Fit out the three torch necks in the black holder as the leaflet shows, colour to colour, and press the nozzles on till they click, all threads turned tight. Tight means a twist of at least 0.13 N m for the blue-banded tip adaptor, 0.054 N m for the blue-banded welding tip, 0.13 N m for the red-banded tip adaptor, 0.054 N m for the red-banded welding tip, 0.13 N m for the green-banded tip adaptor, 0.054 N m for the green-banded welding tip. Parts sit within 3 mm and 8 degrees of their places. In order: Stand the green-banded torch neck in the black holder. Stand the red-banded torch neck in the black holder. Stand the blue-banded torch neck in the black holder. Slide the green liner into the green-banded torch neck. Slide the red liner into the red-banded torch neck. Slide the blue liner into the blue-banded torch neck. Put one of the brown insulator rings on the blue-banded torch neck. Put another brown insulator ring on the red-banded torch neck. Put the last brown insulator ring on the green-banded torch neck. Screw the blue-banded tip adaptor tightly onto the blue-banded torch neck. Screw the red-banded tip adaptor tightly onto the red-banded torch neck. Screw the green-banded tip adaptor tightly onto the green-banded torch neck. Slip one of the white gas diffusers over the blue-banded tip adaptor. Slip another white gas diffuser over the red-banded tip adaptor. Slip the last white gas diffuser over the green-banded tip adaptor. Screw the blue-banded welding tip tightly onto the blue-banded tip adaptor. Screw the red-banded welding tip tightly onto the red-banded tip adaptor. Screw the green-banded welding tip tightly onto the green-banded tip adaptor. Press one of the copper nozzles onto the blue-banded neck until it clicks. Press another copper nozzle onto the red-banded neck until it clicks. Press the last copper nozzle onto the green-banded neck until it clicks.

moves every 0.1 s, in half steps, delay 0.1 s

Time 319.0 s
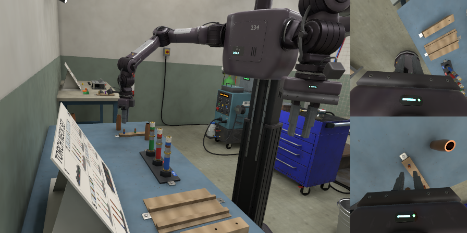C515 R437589544500600500509500600023e479474587 L568539377500600500403500524020e638458398

R501510502
hold
hold
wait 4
R503500498
hold
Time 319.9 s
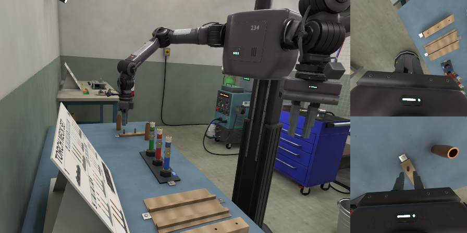C515 R437592544500600500502500600023e479476587 L568539377500600500403500524020e638458398

R503498501
hold
hold
R500516500
R498536501
R498542501499500498500
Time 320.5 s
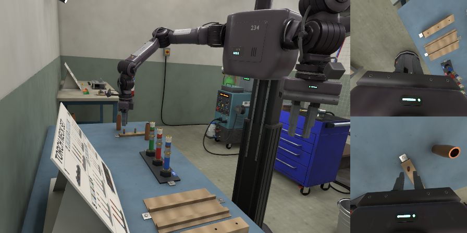C515 R437593544500600500502500600023e478476586 L568539377500600500403500524020e638458398

R500540500
R501532502
R504522502499500503476
R503510501
R503502501500500500500
